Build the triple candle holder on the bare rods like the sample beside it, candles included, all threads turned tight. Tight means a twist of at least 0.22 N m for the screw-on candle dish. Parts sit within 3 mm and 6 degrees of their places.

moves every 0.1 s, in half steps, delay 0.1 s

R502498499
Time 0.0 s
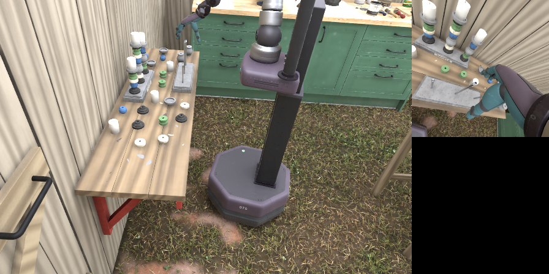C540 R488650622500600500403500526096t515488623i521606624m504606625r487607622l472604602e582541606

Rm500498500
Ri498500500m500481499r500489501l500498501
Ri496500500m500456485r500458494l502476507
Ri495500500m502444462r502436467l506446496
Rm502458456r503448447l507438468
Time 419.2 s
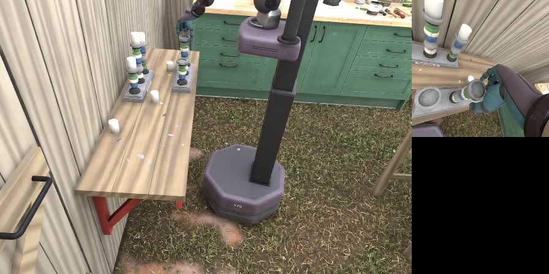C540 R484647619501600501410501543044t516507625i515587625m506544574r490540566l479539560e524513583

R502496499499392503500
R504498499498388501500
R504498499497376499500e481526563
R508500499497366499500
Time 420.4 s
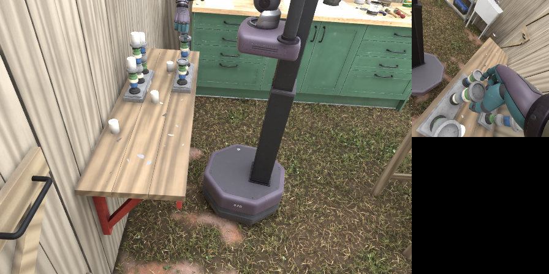C540 R484646619499600500516500401043t515507625i515586625m506544574r490540566l479539560e512528602

Rt500502500i500495500
Rt500502500i500495500
R502498499500500500500t500502500i500495500
Rt500500499i500498500
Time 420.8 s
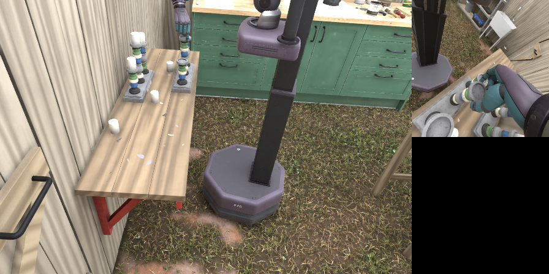C540 R484647619500600500532500405037t515509625i515579626m506544574r490540566l479539560e510529601

Rt501507499i501492499m500500498r500500498l500501498
R503500501500510500500t501514499i502486498m500500497r500500497l500500497
R503500501500536500500t501517499i502483497m500500497l501500497
R503498501500570500500t500519498i501481497m500500497r500500497l501500497
R501498502501604502500i501481497m500500497r500500497
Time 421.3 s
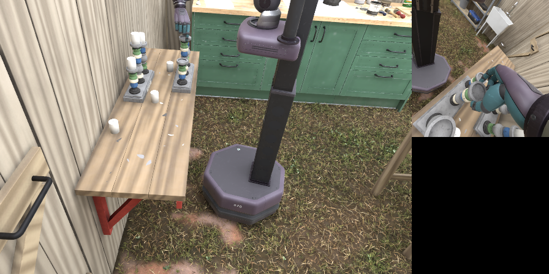C540 R484647619500600500515500401035t515511624i516577625m506544571r490540563l479539557e512528602

R501498502501624502500t501518498m500500497l500500498e545462513
R501498502501636502500m500500497r500500497l500500498
R501498502500638500500
R501498504500640500500m500500497r500501497l500501498
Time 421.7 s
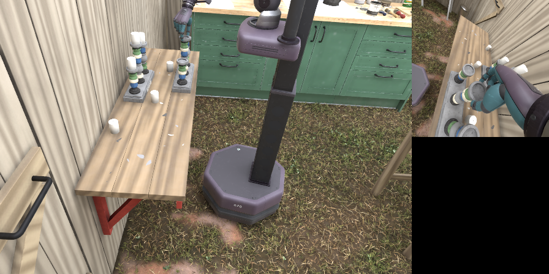C540 R484647619500600500442500419034t515512624i515578626m506544567r490540560l479539554e520521602

R501498504500638500500
R504498505501630502500m500500497r500501498l500501498
R506500504500622500500e521472447
R506500504502614499500e499484419
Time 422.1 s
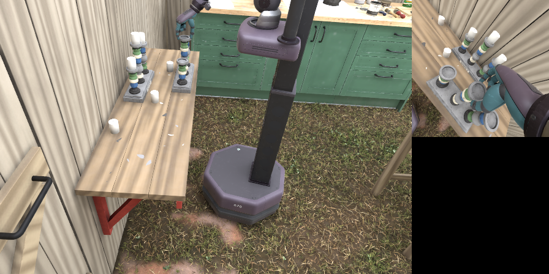C540 R483647619500600499401500484034t515512624i515579626m506544564r490541557l479540552e526514597

R506500504502612499500t501516498m500501499r499501499l500501499
R508500503502610499500
R508500503502610499500e474514360
R510500505501612497500r500502499l500501500
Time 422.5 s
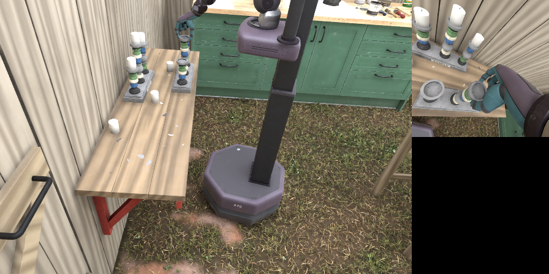C540 R483647619500600499409500541034t515513624i516579626m506545563r490542556l478541551e525513584

R508500503501614497500
R508500503502618499500
R504500499502614499500
R500498494503602501500e484616324
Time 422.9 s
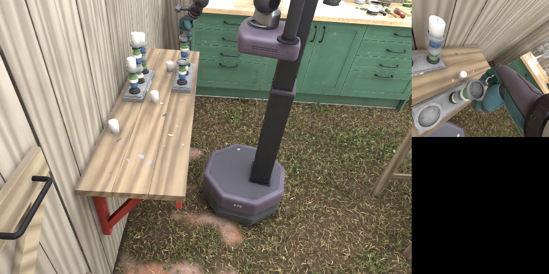C540 R485647620501600499455501589033t513514624i515578626m506545563r490543556l478542551e520520556

R492496490503576501500t505514498i502481496
R492498495503544501500t509513499i502482496
R492498497
hold
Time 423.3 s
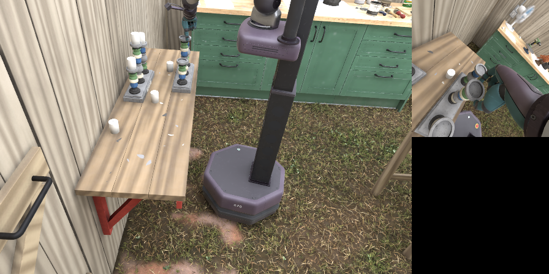C540 R485647620500600500497500600031t509516624i516578625m506545563r490543556l478542551e518537533

Rt512513499i500481496
hold
Rt513513499
hold
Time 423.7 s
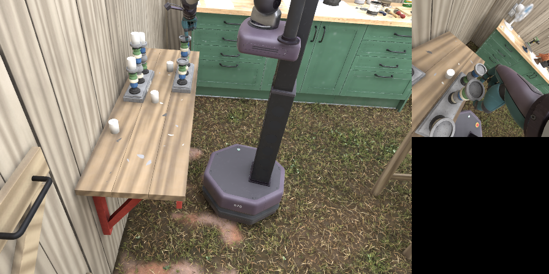C540 R485647620500600500497500600031t510515624i515578625m506545563r490543556l478542551e518537532

Rt507507500i501490499
Rt499500500i501500500
Rt499498500i500502500
Rt499496500i500503500
